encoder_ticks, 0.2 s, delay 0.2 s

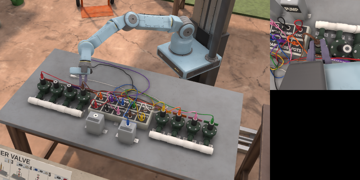R joints 13 69 47 45 -15 53 -78, 836 144 130, 41 65 -64, 86 -50 4, 13. Torso joints 477. Base. Camera 1264 1303 1268, -39 -60 -69, -86 52 3
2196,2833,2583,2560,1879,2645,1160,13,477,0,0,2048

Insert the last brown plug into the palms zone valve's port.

2191,2850,2580,2556,1878,2640,1157,0,476,0,0,2048
